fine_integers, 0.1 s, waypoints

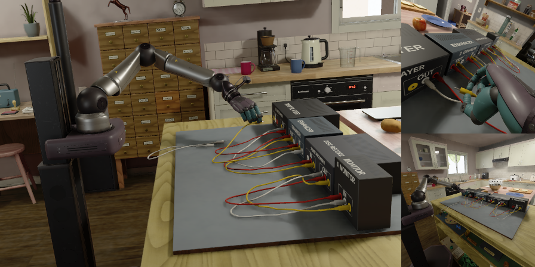R 683 -12 83, 37 -15 -92, 32 -91 28, 1, tips 18 35 106, 19 56 108, 7 45 63, -10 43 56, -22 42 51. Base. Camera 419 -1658 547, 2 96 -28, 100 -5 -8
68264,-1165,8304,28243,5526,5010,53,1805,3480,10574,1903,5557,10765,661,4507,6277,-1045,4315,5569,-2183,4163,5071,0,0,0

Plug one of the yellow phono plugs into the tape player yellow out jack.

71578,2419,7778,27394,2904,5317,0,1805,4095,10364,1967,4953,10451,661,4506,6179,-1067,4349,5540,-2106,4078,5146,3,-19,-1
